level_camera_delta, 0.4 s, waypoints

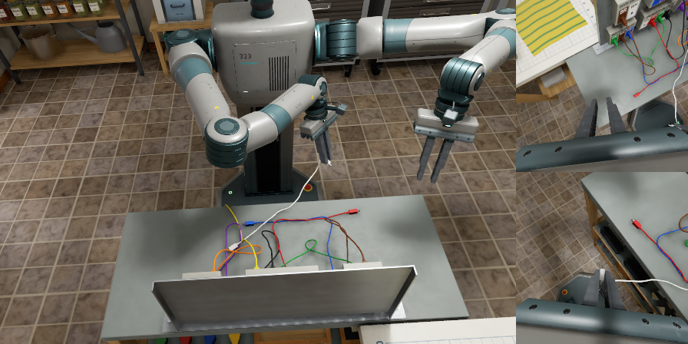R 174 943 839, 22 96 -20, -67 0 -75, 11. L 390 776 619, -10 95 -29, -95 0 30, 22. Base. Camera 1002, -4 77 64, 100 5 0

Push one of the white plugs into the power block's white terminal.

R529502516499483498489 L500500500500500500500 B500500500
